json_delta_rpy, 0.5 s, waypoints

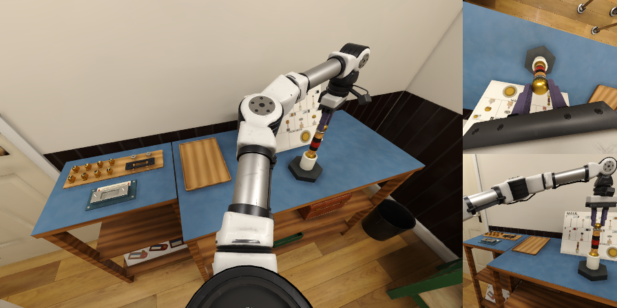R 860 -188 256, -2 0 -100, -85 53 1, 32. Base. Head 13 44. Camera 250 19 632, 70 16 -69, 23 -97 0

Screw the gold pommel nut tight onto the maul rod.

{"arm": {"position": {"x": 0.1, "y": 0.0, "z": 1.0}, "rotation": {"roll": -0.6, "pitch": -0.8, "yaw": -58.9}, "grip": 0.00}, "base": {"forward": -0.2, "left": 0.0, "turn_left": 0.0}, "head": {"pan": -0.1, "tilt": 0.0}}
